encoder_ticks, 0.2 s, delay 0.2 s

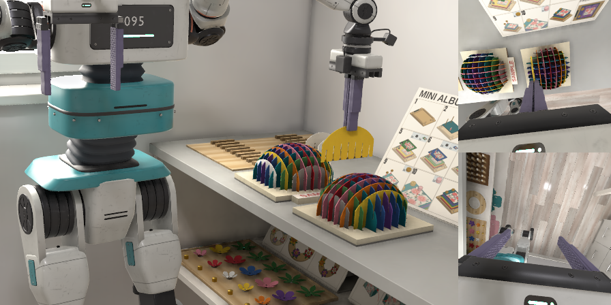R joints 116 52 -83 122 118 -104 74, 329 -200 325, 0 0 -100, 0 -100 0, 128. L joints 129 -17 125 104 -124 -64 19, 414 416 215, 0 0 -100, 100 -6 0, 1. Torso joints 388. Base. Camera 1662 -773 573, -80 55 -25, 56 83 4
3364,2645,1101,3439,3395,870,2893,128,3511,1857,3466,3229,633,1315,2266,1,388,0,0,2048

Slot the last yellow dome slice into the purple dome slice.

3363,2646,1100,3441,3395,871,2893,128,3470,1874,3491,3239,678,1366,2245,0,389,0,0,2048
